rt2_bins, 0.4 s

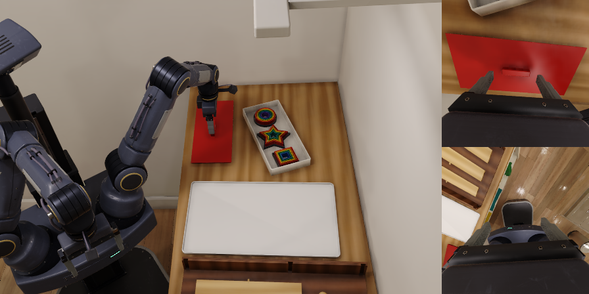R 376 7 311, 0 0 -100, 0 -100 0, 110. L -84 590 56, 0 0 -100, 83 -56 0, 94. Base. Camera 1091 3 1358, -60 31 -74, 53 84 -8

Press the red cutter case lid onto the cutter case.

0 128 128 128 128 128 128 0 129 128 122 128 128 126 37 128 128 128
